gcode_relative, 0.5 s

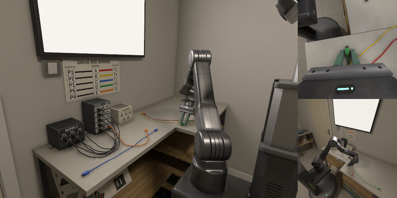R 346 -368 16, 4 50 -87, 100 -8 0, 23. Base. Camera -85 652 459, 56 -79 -25, -81 -59 2

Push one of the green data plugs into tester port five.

G91 G1 X0.0 Y0.1 Z0.0 A-0.4 B-0.2 C0.0 S4.0
